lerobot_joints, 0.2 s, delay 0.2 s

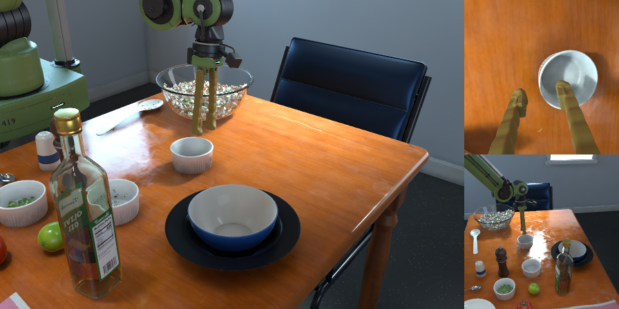R joints -18 26 141 -9 90 9, 631 148 79, 3 -16 -99, 15 -98 16, 40. Torso joints 174. Camera 1268 -532 523, -55 68 -49, 77 63 0
{"j1.pos": -18.0, "j2.pos": 26.0, "j3.pos": 141.5, "j4.pos": -9.4, "j5.pos": 90.4, "j6.pos": 9.2, "grip.pos": 42, "t1.pos": 174.3}

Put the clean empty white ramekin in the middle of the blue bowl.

{"j1.pos": -17.6, "j2.pos": 28.7, "j3.pos": 144.8, "j4.pos": -9.3, "j5.pos": 90.3, "j6.pos": 8.8, "grip.pos": 0, "t1.pos": 174.3}
